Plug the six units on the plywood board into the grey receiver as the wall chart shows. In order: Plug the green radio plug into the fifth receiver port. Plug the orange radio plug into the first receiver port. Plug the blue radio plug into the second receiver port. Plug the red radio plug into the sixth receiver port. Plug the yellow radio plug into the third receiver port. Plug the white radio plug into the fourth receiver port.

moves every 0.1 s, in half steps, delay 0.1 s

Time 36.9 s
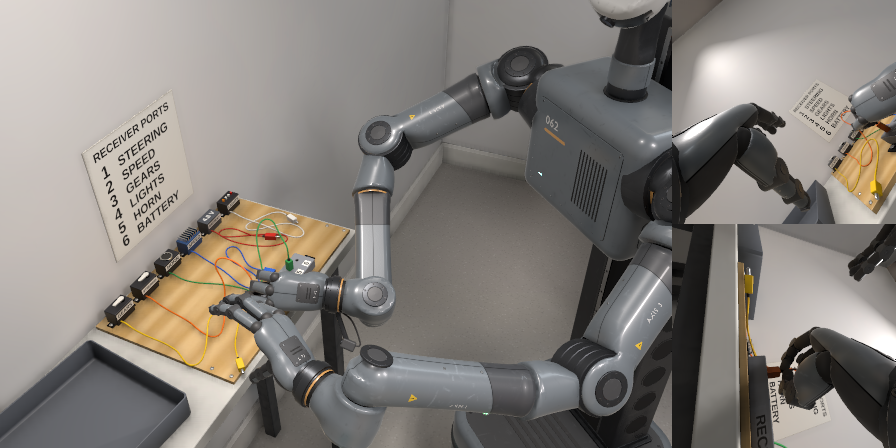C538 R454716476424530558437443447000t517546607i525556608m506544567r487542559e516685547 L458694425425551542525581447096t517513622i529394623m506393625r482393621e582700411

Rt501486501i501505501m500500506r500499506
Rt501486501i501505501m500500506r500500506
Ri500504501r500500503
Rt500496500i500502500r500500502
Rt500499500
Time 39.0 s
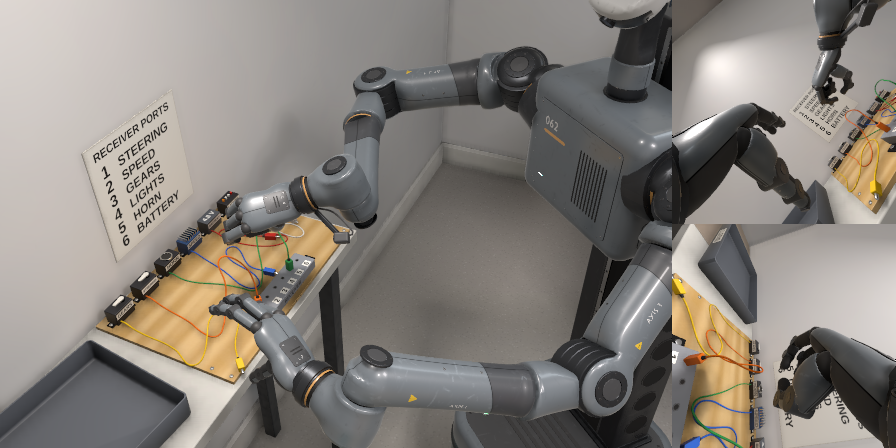C538 R446693491446577534422468447004t517532608i525561609m506544575r487541567e515669576 L458694425425551542525581447096t517513622i529394623m506393625r482393621e582700411

R446512567486492469500
R448524563486492469500
R452534559484490469500e516486537
R459548554484490469500e514486531
R465558548484492471500
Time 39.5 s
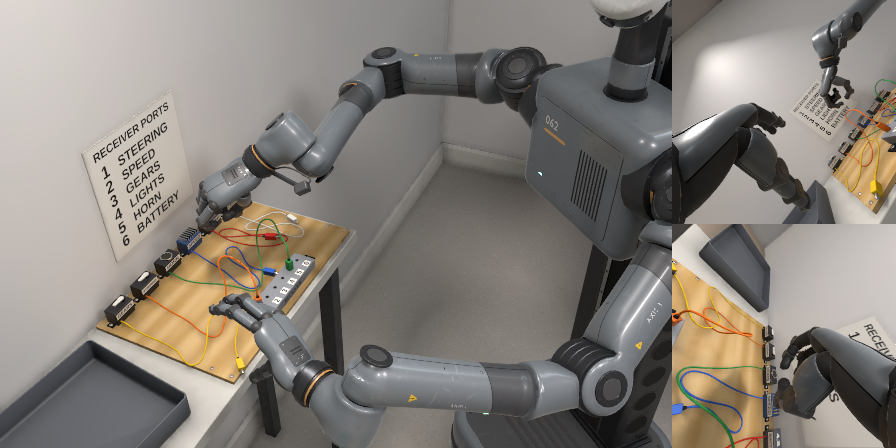C538 R433701508469593518419484443004t517532608i525561609m506544575r487541567e519665588 L458694425425551542525581447096t517513622i529394623m506393625r482393621e582700411

R478572537486492469500
R491578523486492469500
R514576507484490469500
R537570492484490469500
R556550477486492469500
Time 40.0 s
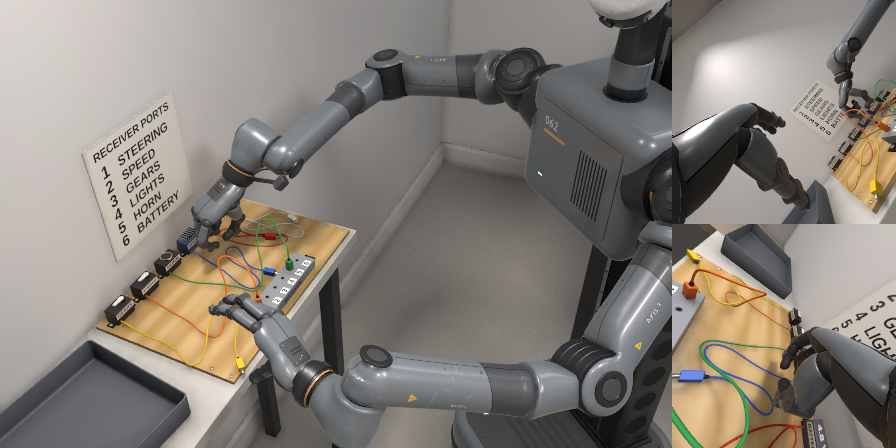C538 R435721512497600502422499437004t517532608i525561609m506544575r487541567e520669589 L458694425425551542525581447096t517513622i529394623m506393625r482393621e582700411

R566532470486492469500
R560514470486490469500
R548504475488490469500
R531500484490494475500
R517500491493496484500
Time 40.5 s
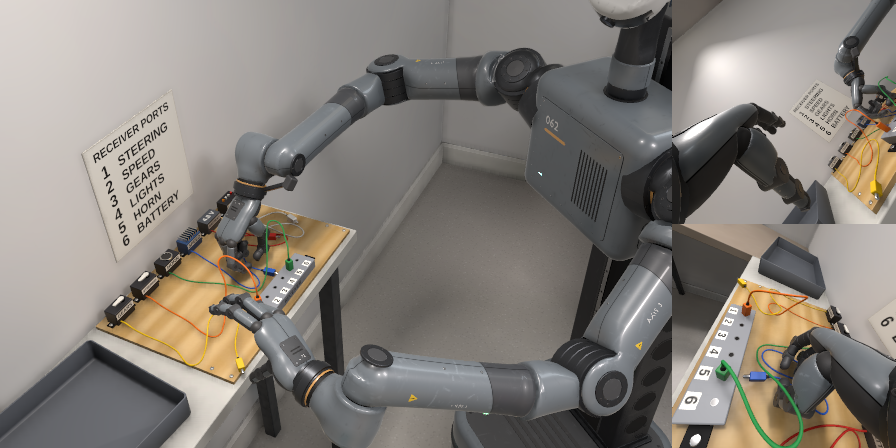C538 R450726504524597491429511431004t517532608i525561609m506544575r487541567e520671588 L458694425425551542525581447096t517513622i529394623m506393625r482393621e582700411

R508498497497496492500
R504498498498498496500
R502500500498500498500
hold
hold
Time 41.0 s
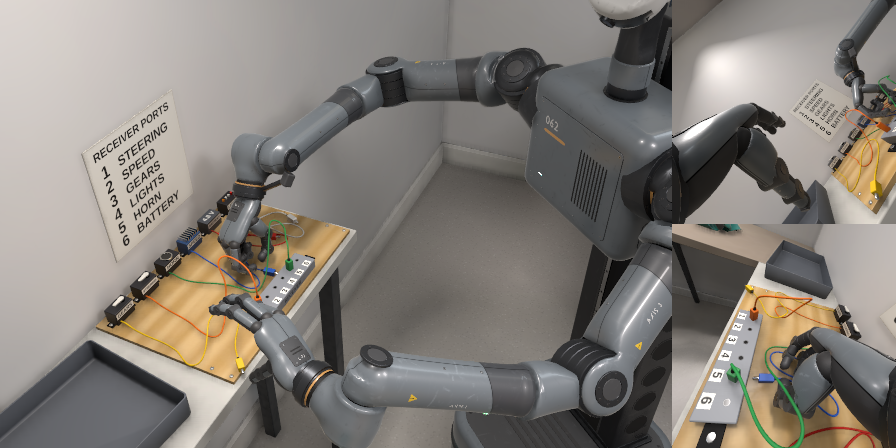C538 R451726504529595489431513429004t517532608i525561609m506544575r487541567e520672587 L458694425425551542525581447096t517513622i529394623m506393625r482393621e582700411

hold
R500510498500496500500
R502520496500494500500
R504518496
R506512498
R506508498
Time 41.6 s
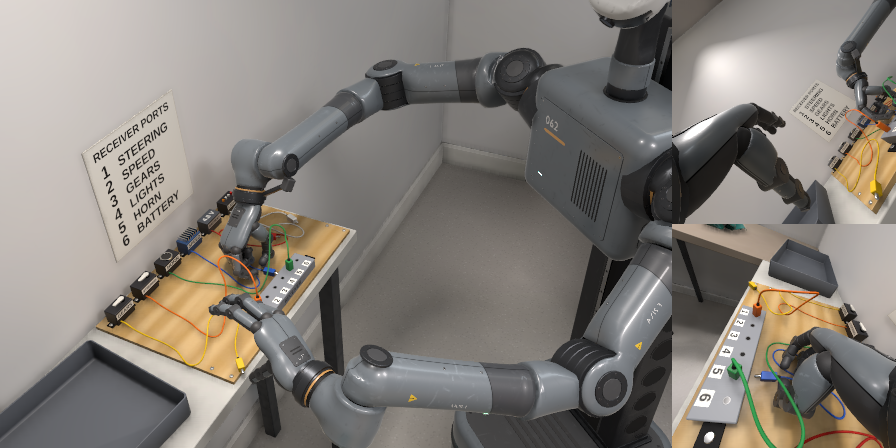C538 R451729503529595490433513427004t517532608i525561609m506544575r487541567e520673587 L458694425425551542525581447096t517513622i529394623m506393625r482393621e582700411

R502504500
R500504500i500501500
hold
Ri500501501
hold
Rt500502500i500499501
Rt500505500i500496501
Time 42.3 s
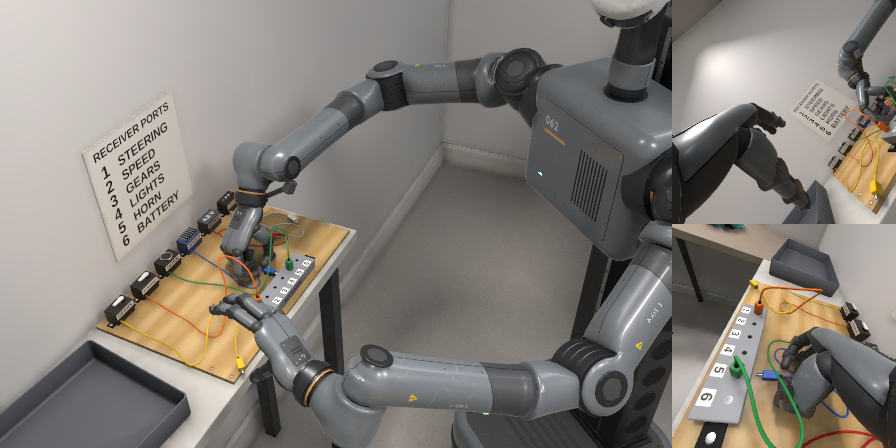C538 R452730503529595490432512427003t517532608i525560608m506544575r487541567e520674587 L458694425425551542525581447096t517513622i529394623m506393625r482393621e582700411

hold
Rt500504500i500495500
Rt500503500i500495500
Rt500503500i500495500
Rt500503500i500495500
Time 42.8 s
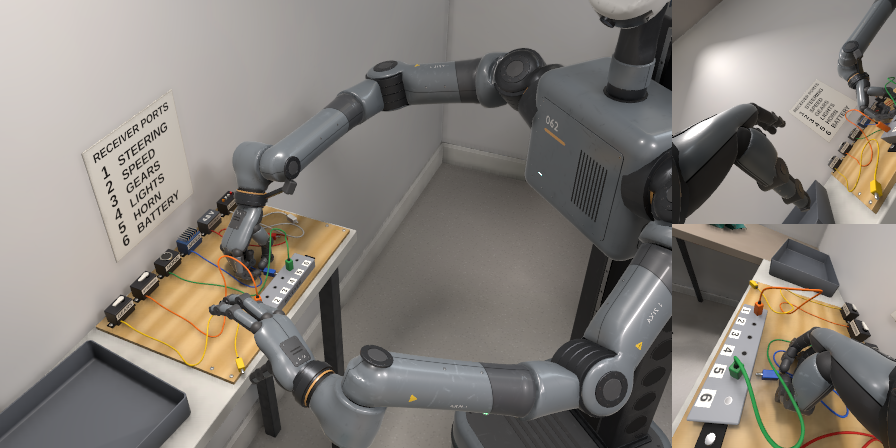C538 R452730503529595490432513427000t517538608i525554609m506544575r487541567e520674586 L458694425425551542525581447096t517513622i529394623m506393625r482393621e582700411

Rt500503500i500495500
Rt500504500i500496500
Rt500504500i500499500
Rt500501499i500499499
R502504500t500504498i500496498m500500499r500500499
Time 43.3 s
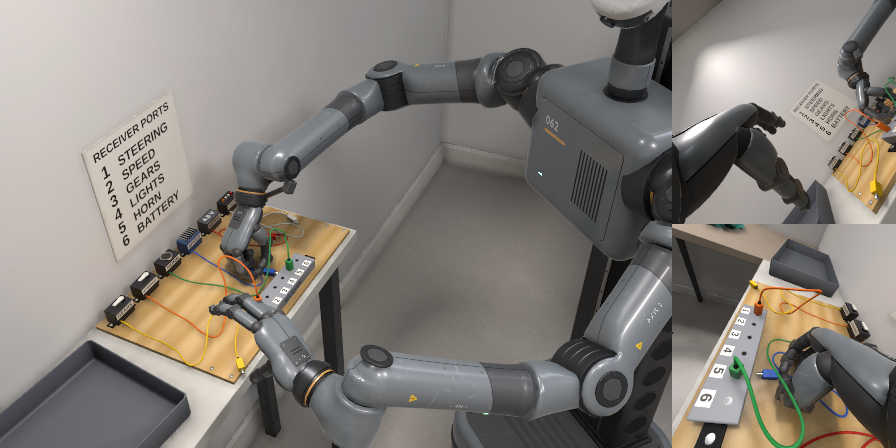C538 R452729503529595490432513427000t518540609i524553610m506544575r487541567e520674586 L458694425425551542525581447096t517513622i529394623m506393625r482393621e582700411

Rt500506496i499493496m500500497r500500497
Rt501507496i500492496
R500502502m500500497r500500497
R496498504m500500497r500500497
R483494509m500500497r500500497
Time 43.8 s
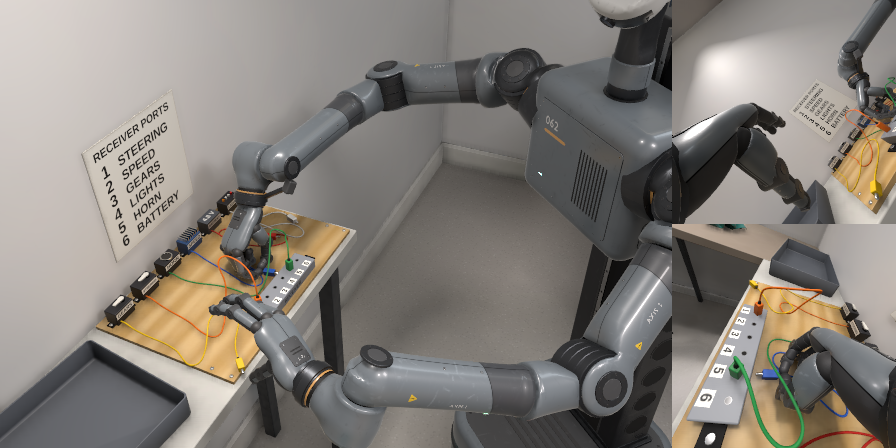C538 R452729503529595490432513427000t518539608i524552609m506544571r487541563e520674586 L458694425425551542525581447096t517513622i529394623m506393625r482393621e582700411

R453488519t500506497i499494497m500500497r500500497
R424482529500498502500t500504498i500496498m500500497r500500497
R414472535503498512500m500500497
R422464533505500522500t500505497i500495497r500501498e485478477
R453462521506500528500m500501498e498476508
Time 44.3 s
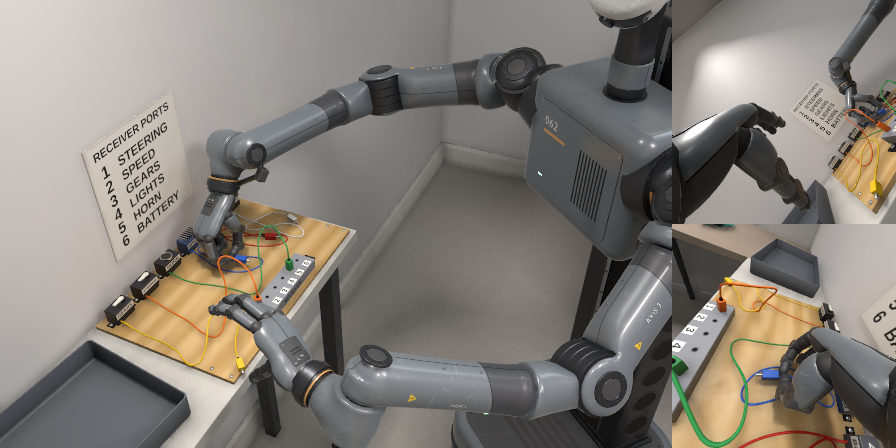C538 R433724511522597492432509427000t518539608i524552609m506544566r487541559e516671578 L458694425425551542525581447096t517513622i529394623m506393625r482393621e582700411

R483466509506498530500t500506497i499494497m500501498r500501499
R500480500505498520500r500501498
Rt500504498i500496498r500501499
Rm500500501r500500501
Rm500499502
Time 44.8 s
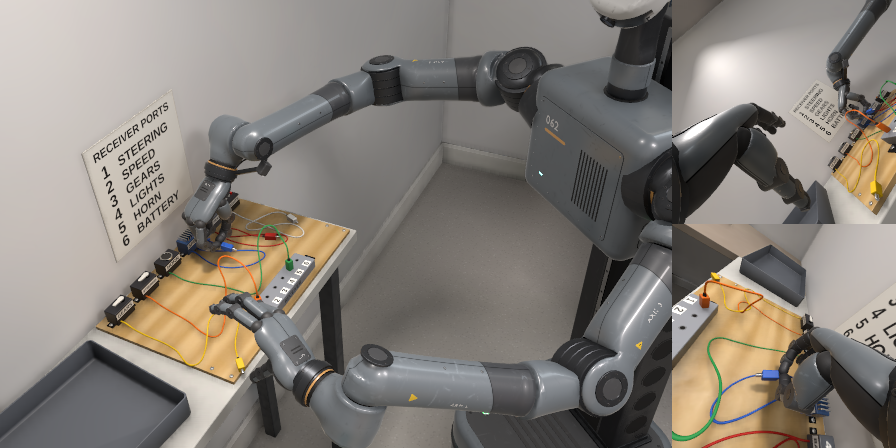C538 R430719512507600495432502427000t518539608i524551610m506545565r487542557e517669583 L458694425425551542525581447096t517513622i529394623m506393625r482393621e582700411

Rr500499502
R502496500m500500502
R504484498502500508500r500500501
R506470496505500520500m500500501
R512456495506498528500
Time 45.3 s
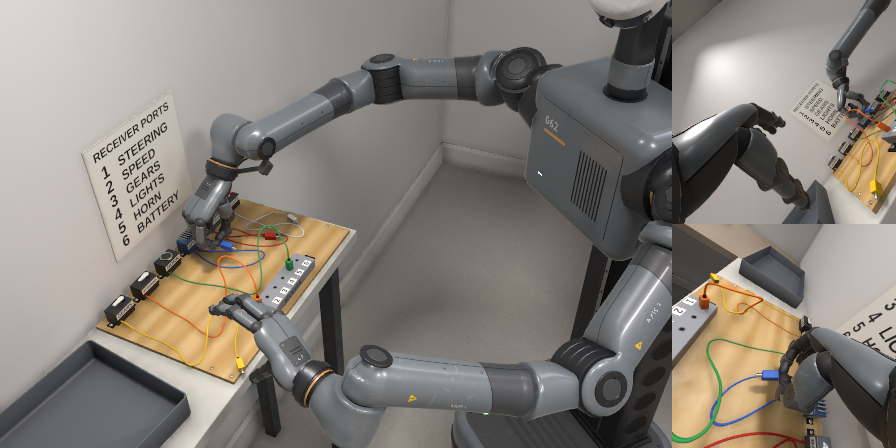C538 R431716511500600497432498427000t518539608i524551610m506544567r487542560e518667585 L458694425425551542525581447096t517513622i529394623m506393625r482393621e582700411

R519442489508496535500
R527432482508498539500
R534432472508498537500
R542436465508496537500t500505497i500496497m500500499
R547442459508496539500t500506497i499495497r500500499
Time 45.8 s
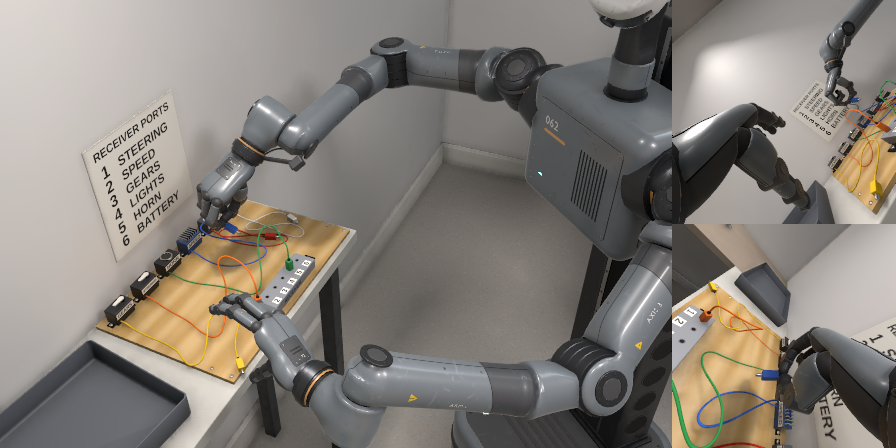C538 R437698506466594504438481424000t518539608i524551610m506544567r487542560e523663594 L458694425425551542525581447096t517513622i529394623m506393625r482393621e582700411

R553454453508498537500m500501498r500501498
R557464449510498537500t501507496i500494496m500501498
R558480443510498539500t501508496i500493496m500501498r500501498
R558494439508498539500m500500498
R554512439508496539500
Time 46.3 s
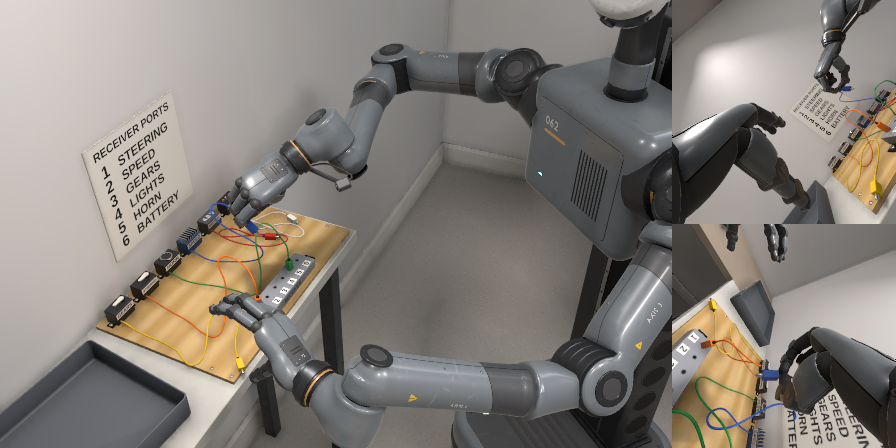C538 R452689491435575510449466421000t518539608i524551609m506545564r486543557e523670592 L458694425425551542525581447096t517513622i529394623m506393625r482393621e582700411

R548530443510496539500r500500499e492550463
R533552452510498539500e498556464
R514566463508498539500t500507496i499494496e504558466
R499566480508498539500
R490552493508496537500
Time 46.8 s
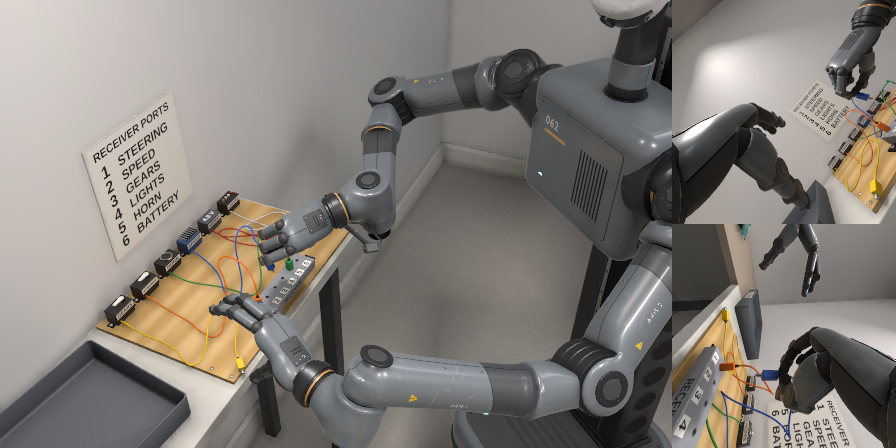C538 R458702480413547513464457417000t518539608i524551609m506545564r486543556e523685583 L458694425425551542525581447096t517513622i529394623m506393625r482393621e582700411

R492534500506496528500t500506497i499495497
R494518502505498518500t500504498i500496498m500500501r500500501
R496508500503500510500m500500502r500499502
R498504500502500506500m500499503r500499503
hold
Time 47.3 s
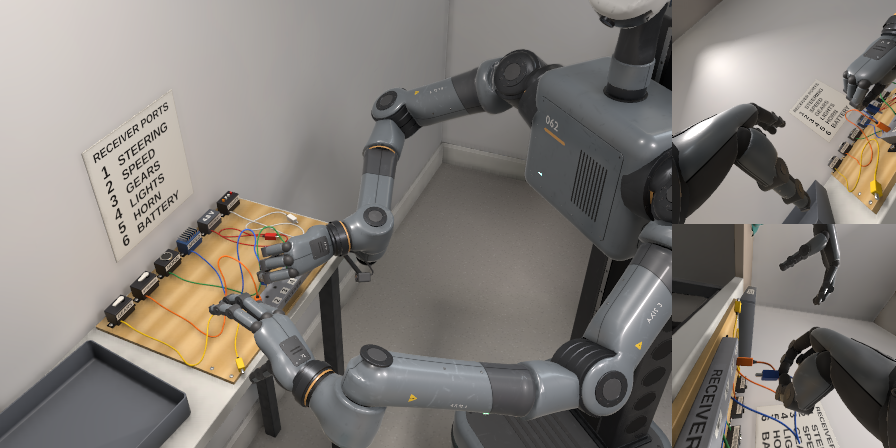C538 R456707480406531513473455415000t518539608i524551610m506545565r487542558e524689582 L458694425425551542525581447096t517513622i529394623m506393625r482393621e582700411

hold
Rm500500501
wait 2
R500504502502500504500r500500501
R502512502502500506500
R502522502502500504500
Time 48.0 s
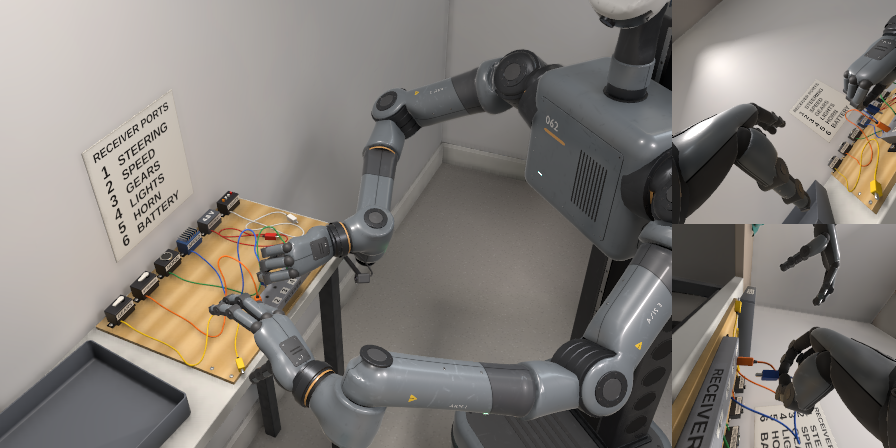C538 R456707480405529514474455414000t518539608i524551610m506544567r487542560e524689582 L458694425425551542525581447096t517513622i529394623m506393625r482393621e582700411

R502528502502500504500
R502526502
R502518500
R500510500
R500508500
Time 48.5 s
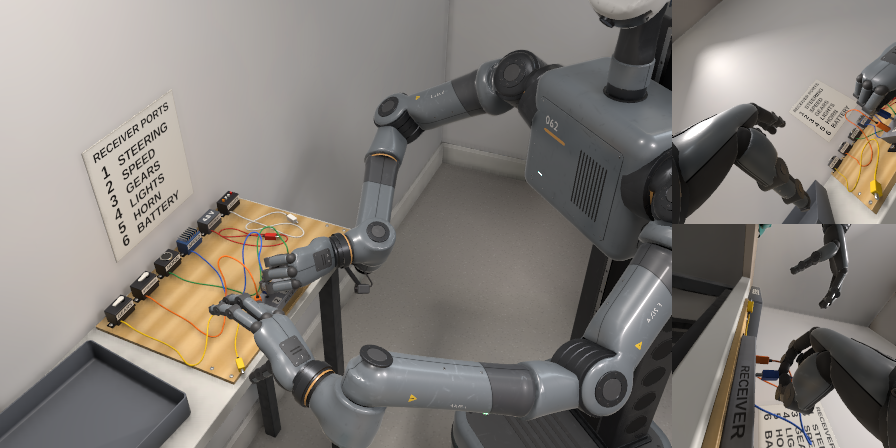C538 R457713480405527514475456414000t518539608i524551610m506544567r487542560e526692581 L458694425425551542525581447096t517513622i529394623m506393625r482393621e582700411

R500506500
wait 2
Rt500505497i499495497m500500499r500500499
Rt500506497m500501498r500500498
Ri499494496r500501497
Rt501507496m500501498
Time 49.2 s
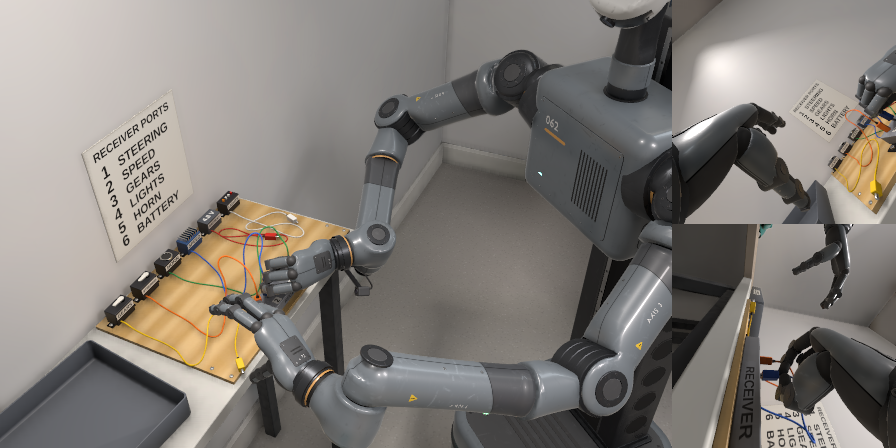C538 R457714480405527514475455414000t518539608i524551610m506545566r487542558e526692581 L458694425425551542525581447096t517513622i529394623m506393625r482393621e582700411

Rt501508496i500493496m500500498
R500504502r500500499
hold
R500508502
R500514502e498498498
R500522502
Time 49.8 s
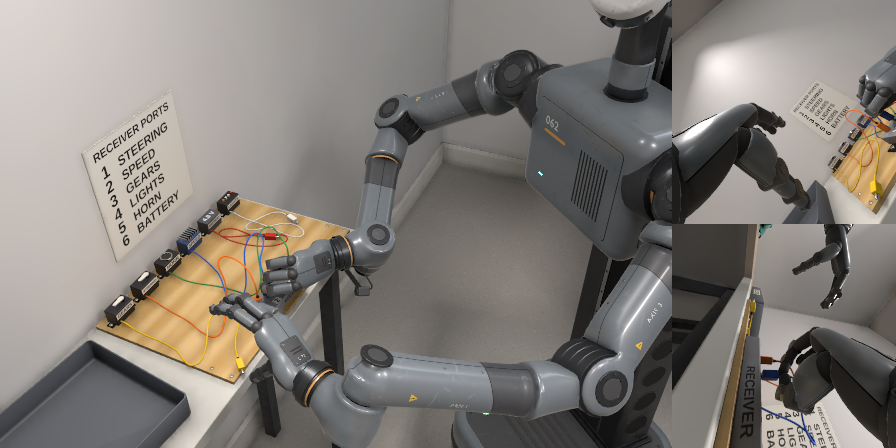C538 R457714480405526514475455414000t518539608i524551610m506545564r486543557e525692581 L458694425425551542525581447096t517513622i529394623m506393625r482393621e582700411

R498526502
R498528504
hold
hold
R500510500
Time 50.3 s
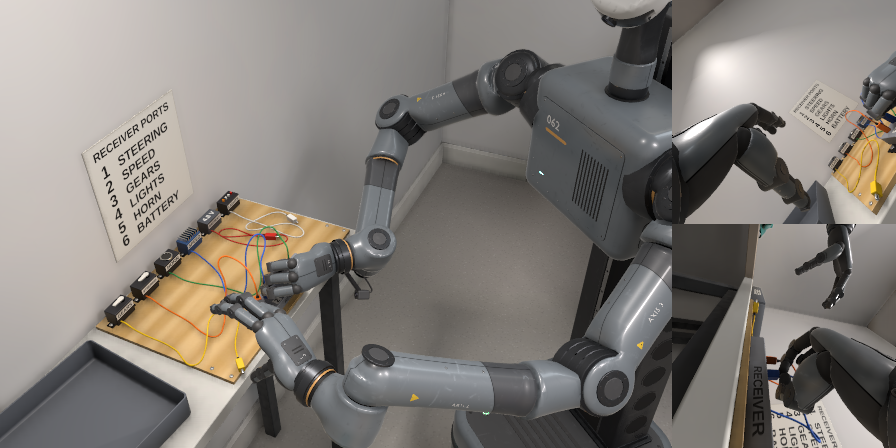C538 R457716480404526514476455414000t518540608i524552610m506545564r486543557e526692581 L459693425425551542525581447096t517513622i529394623m506393625r482393621e582700411

R500502500
R498500500
hold
hold
Rt500506496i499494496
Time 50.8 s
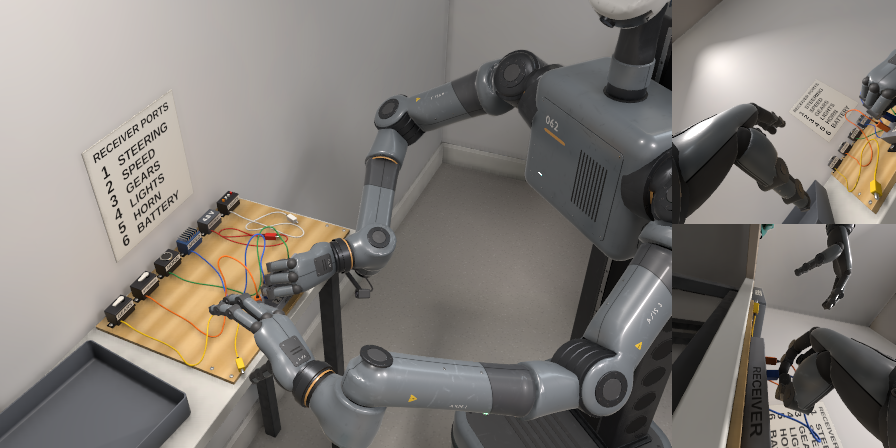C538 R457716480405527514475456414000t518540608i524552610m506545564r486543557e526692581 L458694425425551542525581447096t517513622i529394623m506393625r482393621e582700411

Rt500500498i500500498m500499505r500499504
Rt500494499i501507499m500500506r500499505
R500500500t500492500i501509500m500498508r500497508
Rt500491501i501509501m500500507r500498507
Rr500499505
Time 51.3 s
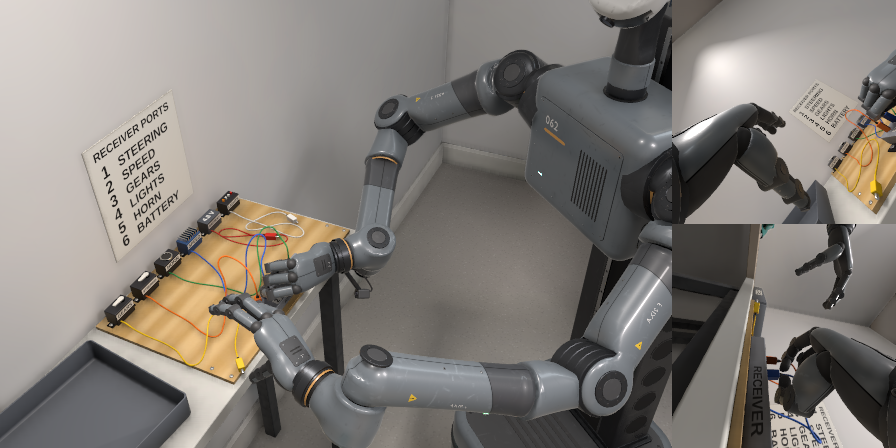C538 R457716480405527514475456414002t518533608i525560609m506543572r487540564e526692581 L458694425425551542525581447096t517513622i529394623m506393625r482393621e582700411

Rt499498500i500501500m500501503
Rt500501500
R502498500
R504496500t500501500
R510492499
R522486497
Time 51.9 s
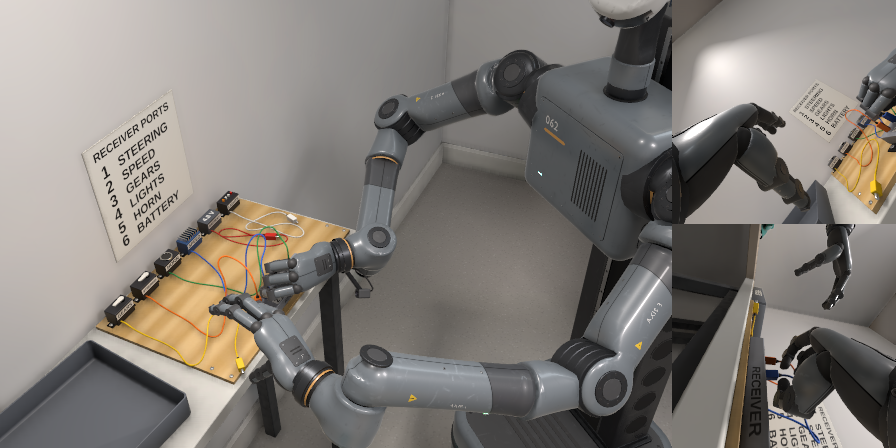C538 R457715480405527514475456414004t517532608i525561609m506544575r487540567e526692581 L458694425425551542525581447096t517513622i529394623m506393625r482393621e582700411

R526482498500500494500
R520478499499500486500
R516468503497500476500
R516458507496500468500e493470520
R515452519494500464500e492456530
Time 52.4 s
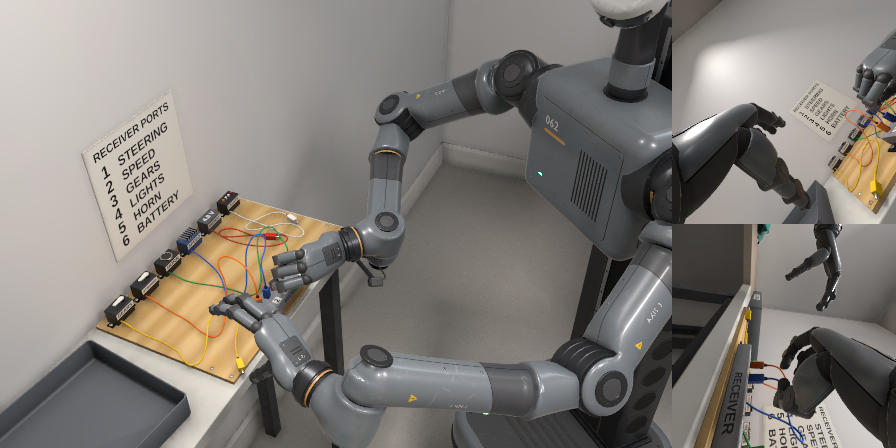C538 R463709480409540513469458414004t517532608i525561609m506544575r487540567e525688585 L458694425425551542525581447096t517513622i529394623m506393625r482393621e582700411

R512448533494500464500
R505452548496498462500
R496464560496498462500
R486476565494500462500
R480488567494500462500
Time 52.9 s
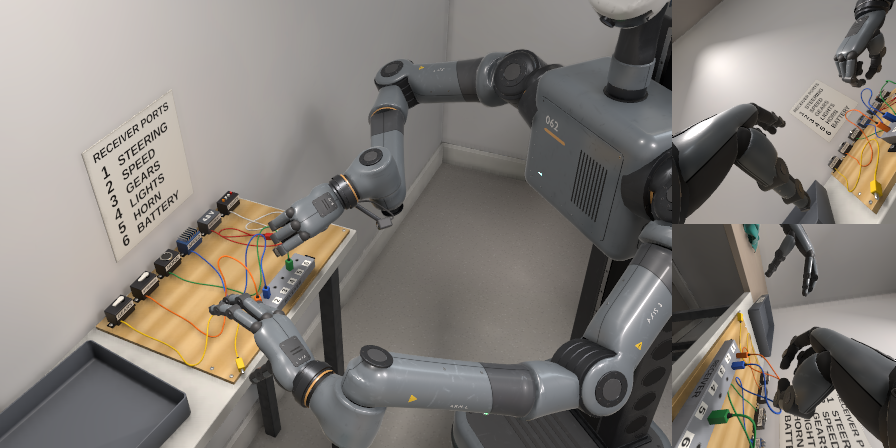C538 R465698492428569509457467416004t517532608i525561609m506544575r487540567e528672599 L458694425425551542525581447096t517513622i529394623m506393625r482393621e582700411

R476498567496500462500
R474506567496500462500
R472512566494500462500
R468518564494500462500
R468526560494500462500
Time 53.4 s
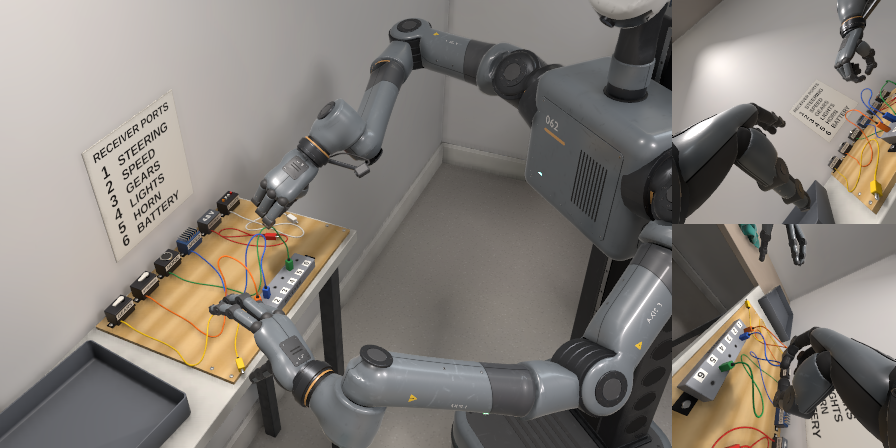C538 R458700510457590505448480417004t517532608i525561609m506544575r487540567e535656608 L458694425425551542525581447096t517513622i529394623m506393625r482393621e582700411

R468532556494500460500
R469540552494500460500
R471546546494500462500
R473554540496500462500
R474558534496500462500e472526472
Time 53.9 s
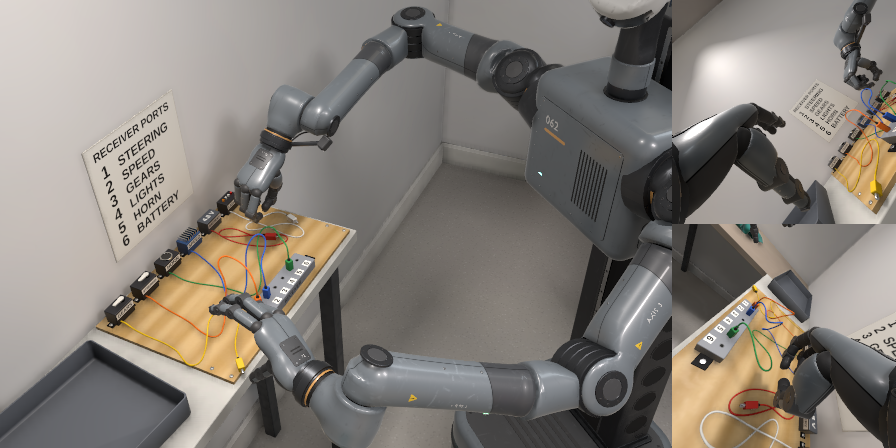C538 R451711525492600500444496417004t517532608i525561609m506544575r487540567e532655605 L458694425425551542525581447096t517513622i529394623m506393625r482393621e582700411

R478556525494498462500e464530462
R485550515494498464500
R492536507496500468500
R496520504499500478500
R498510502499500486500
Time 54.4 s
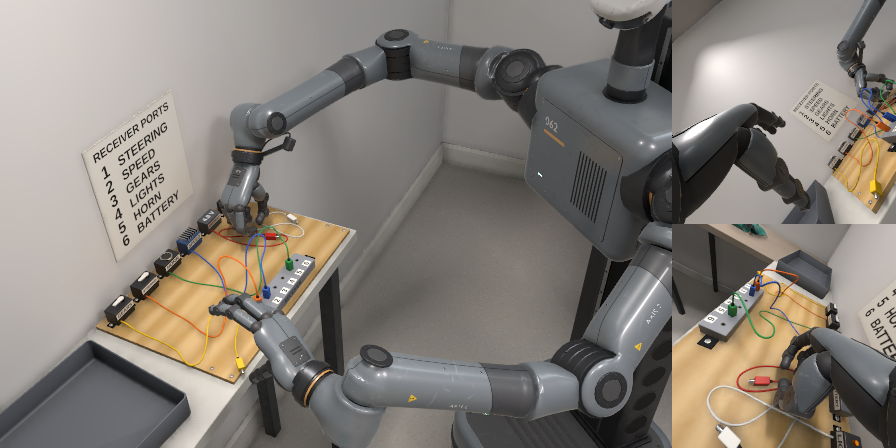C538 R448724530525597496446511416004t517532608i525561609m506544575r487540567e524663596 L458694425425551542525581447096t517513622i529394623m506393625r482393621e582700410

hold
R500502500500500498500
R500500500500500498500
hold
hold
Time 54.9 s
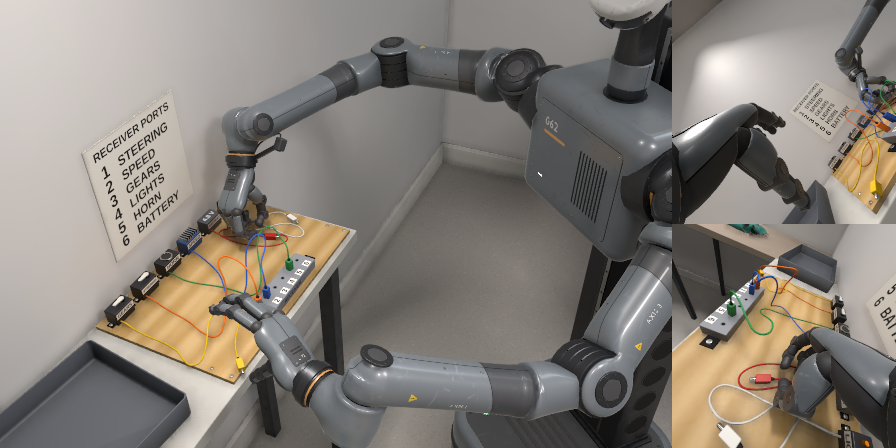C538 R448725530531595495447513416004t517532608i525561609m506544575r487540567e523664594 L458694425425551542525581447096t517513622i529394623m506393625r482393621e582700410

R500500500
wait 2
R504512498500498500500
R508522497
R510522497500498500500
R508514498
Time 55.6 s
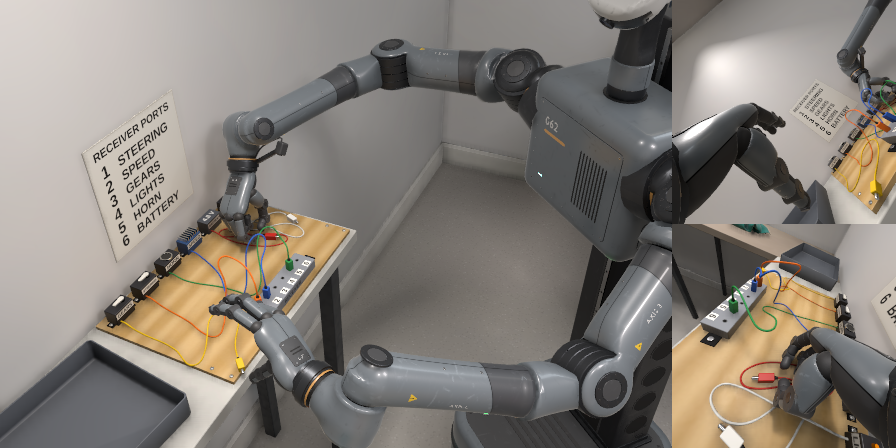C538 R449729529531595496448513415004t517532608i525561609m506544575r487540567e523665594 L458694425425551542525581447096t517513622i529394623m506393625r482393621e582700410

R506508500
R502506500
hold
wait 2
Rt500504500i500495500
hold
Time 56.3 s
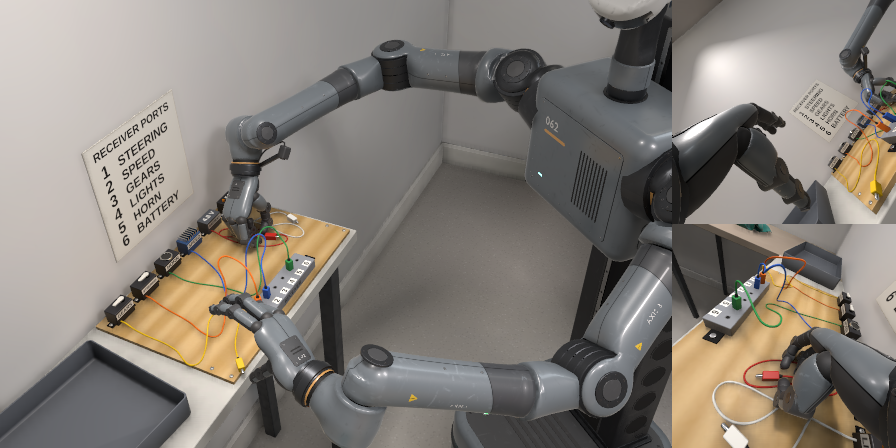C538 R450730529530595496448513415004t517532608i525560609m506544575r487540567e523666594 L458694425425551542525581447096t517513622i529394623m506393625r482393621e582700410

Ri500495500
Rt500504500i500495500
Rt500501500i500495500
Rt500499500i500495500
Ri500495499
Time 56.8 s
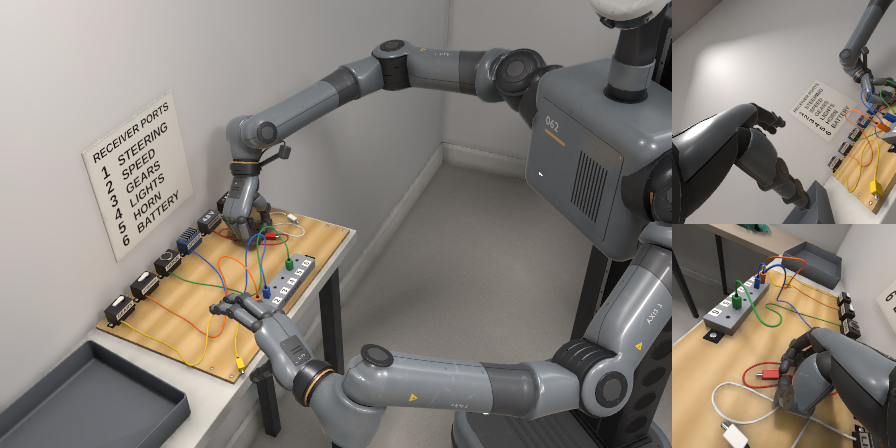C538 R450730529530595496448513415000t518534608i524552609m506544575r487540567e523666594 L458694425425551542525581447096t517513622i529394623m506393625r482393621e582700410

Ri500495499
Rt500502499i500499499
Rt500506498i500498498m500500498r500500499
Rt501508498i500496497m500500497r500500497
Rt501508498
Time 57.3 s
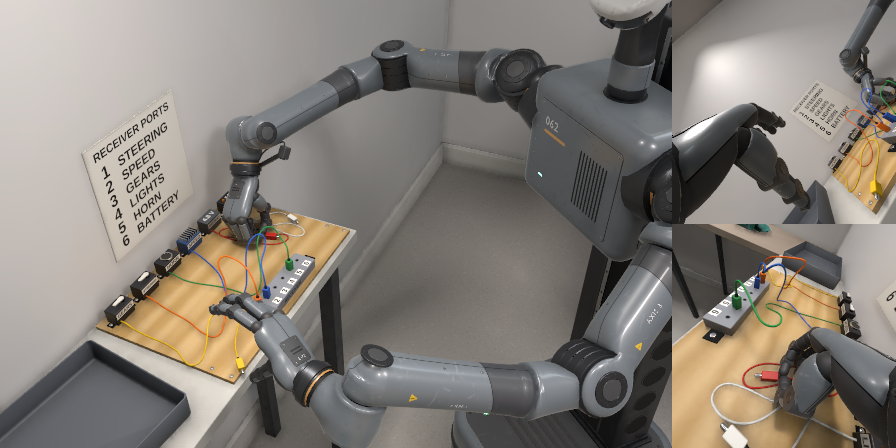C538 R450730529530595496448513415000t518535607i524549608m506544573r487540566e523666594 L458694425425551542525581447096t517513622i529394623m506393625r482393621e582700410

R500498500m500500497r500500497
R498494500i500495497m500500497r500500497
R496480500502500506500m500500497r500500497
R494460500503500518500m500500497r500500497
R496452502502500526500m500500497r500500497
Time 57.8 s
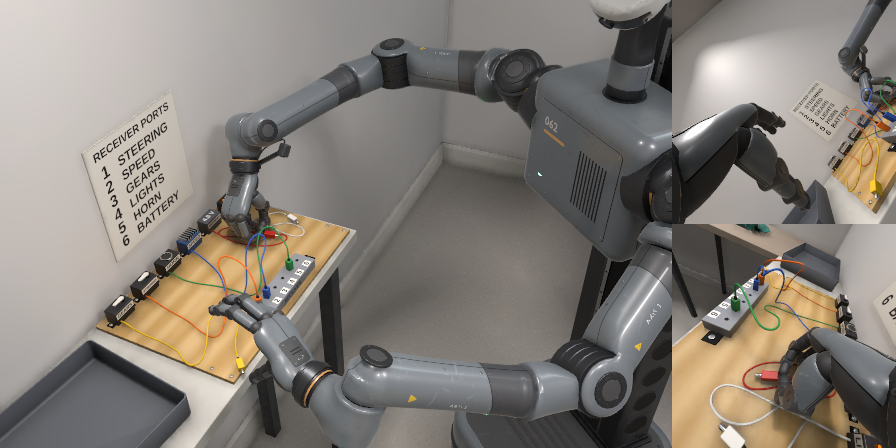C538 R449726529525597497448511415000t518536607i524549608m506544569r487540561e524663596 L458694425425551542525581447096t517513622i529394623m506393625r482393621e582700410

R500458502502502530500t500505498i500496498m500500497
R502474500503502524500t500503499i500497499m500500497r500501498
R502490498m500500499r500502499
Rr500501500
R498500500500500500500i500497498m500500501r500501501
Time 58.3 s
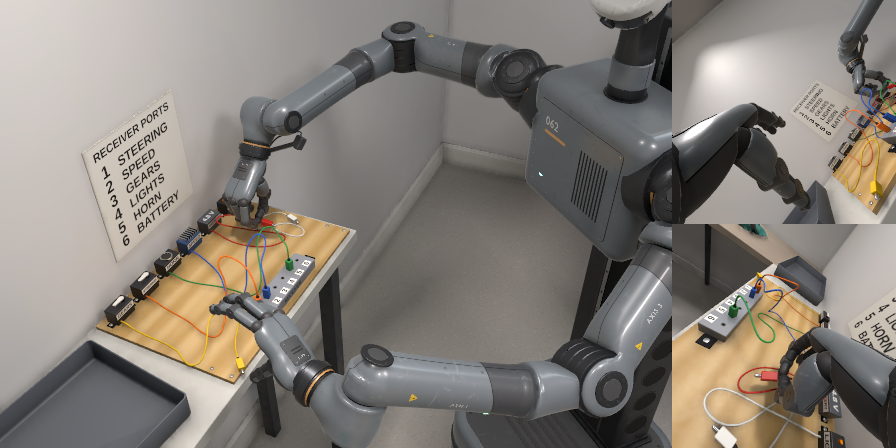C538 R448719529509600499446503416000t518536608i524549609m506544566r487542558e528659602 L458694425425551542525581447096t517513622i529394623m506393625r482393621e582700410

hold
Rm500500501r500500501
hold
Rt500504498
hold
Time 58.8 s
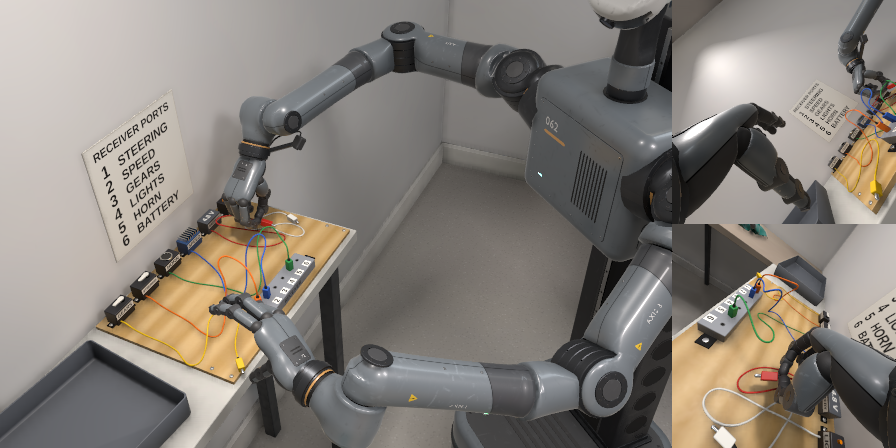C538 R448719529508600499446503416000t518536608i524549609m506544567r487542559e528659602 L458694425425551542525581447096t517513622i529394623m506393625r482393621e582700410

Ri500496497
R502494500500500504500t500505498m500500499r500500499
R504482498501500512500
R506466496503500522500
R508452493504502532500
